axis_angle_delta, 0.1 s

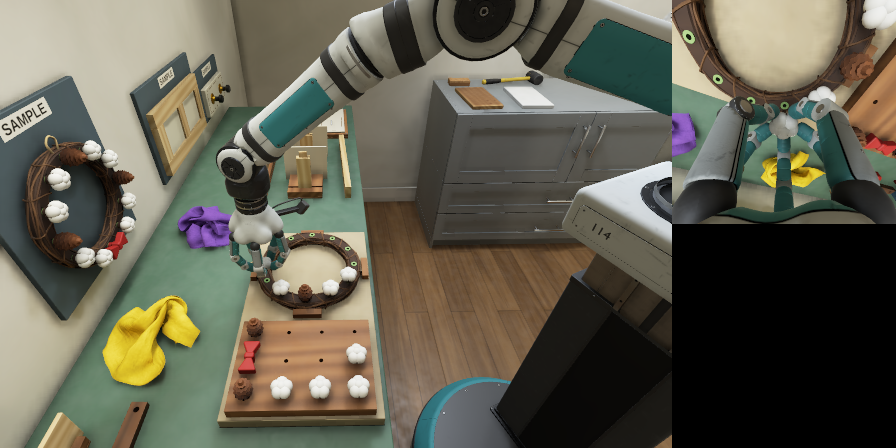R 587 -414 106, 0 0 -100, 81 58 -1, 30, tips 0 -23 146, 21 -7 146, 14 19 146, -14 18 146, -22 -6 146. Base. Camera 657 154 649, -31 -72 -62, -92 40 -1

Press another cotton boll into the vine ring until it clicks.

position: 0.1 0.1 0.0; gripper: 1.5; thumb: 0.0 1.8 -1.0; index: -2.4 0.8 -1.5; middle: -1.5 -2.0 -1.4; ring: 1.6 -2.0 -1.5; little: 2.4 0.6 -1.4
base: 0.0 0.0 0.0
